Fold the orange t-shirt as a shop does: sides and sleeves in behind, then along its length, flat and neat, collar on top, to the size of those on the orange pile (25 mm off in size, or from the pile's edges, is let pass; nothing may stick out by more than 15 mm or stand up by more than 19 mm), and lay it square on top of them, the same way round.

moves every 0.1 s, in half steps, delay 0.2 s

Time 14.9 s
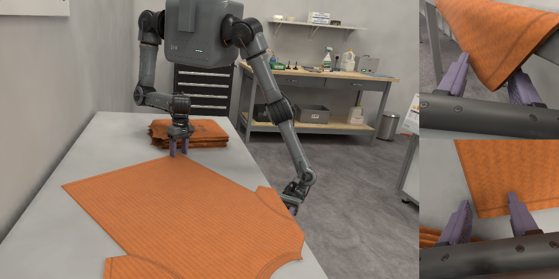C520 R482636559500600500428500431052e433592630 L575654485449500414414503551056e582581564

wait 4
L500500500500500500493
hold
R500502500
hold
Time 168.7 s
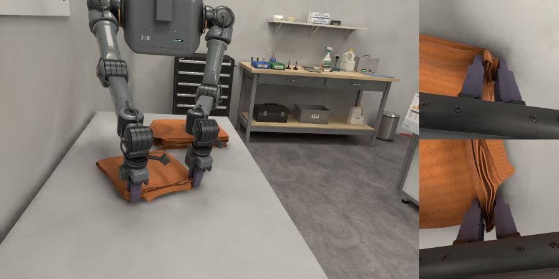C520 R454635468488598518554521419020e423551535 L501635499488598518554521419020e508575578

R496502508501500502490 L496502508501500502490
hold
L500504503502500499494
R497504502500500500493 L500506503502500499494
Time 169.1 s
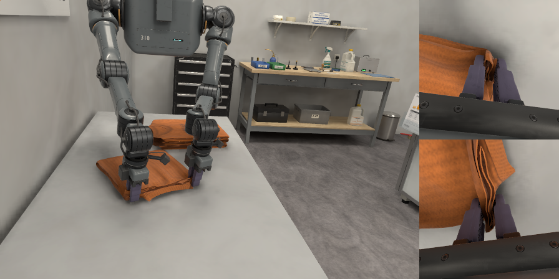C520 R454635469488597518554522419018e423552535 L500635500487597518554522419013e508575578

R498506504500500500494 L501504504500500500494
R500506503500500500495
R500506503500500500495 L501506502500500500495
R500506503500500500495 L501506502500500500495
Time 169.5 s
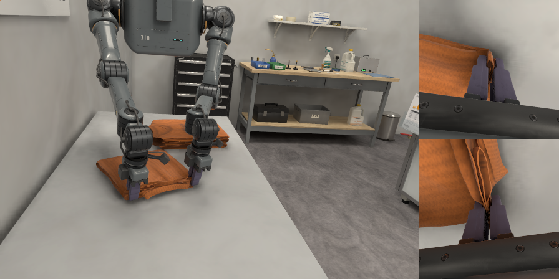C520 R454635469487597519554523419010e423551535 L500635500487597519554523419009e508575578

L501506504499500498495
hold
hold
L501508502502500499500
